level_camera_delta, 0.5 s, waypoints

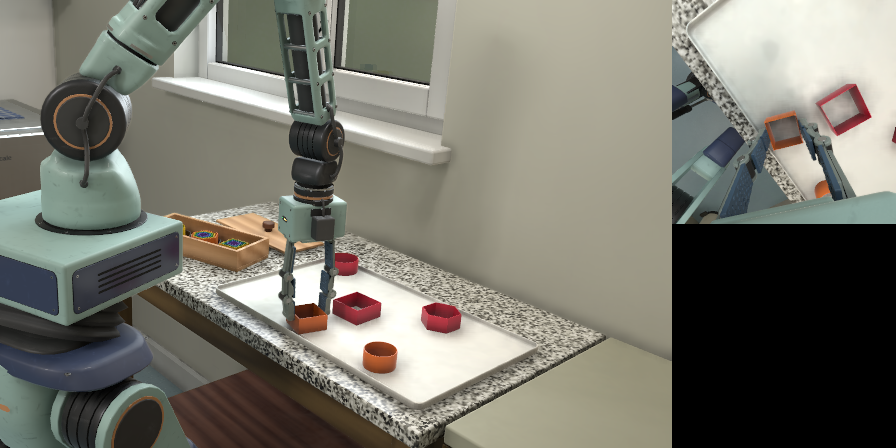R -15 512 1146, 0 100 0, 89 0 45, 52. Base. Camera 557, 2 31 95, 100 -6 0

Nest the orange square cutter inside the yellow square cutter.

R498468504500500500494 B500500500
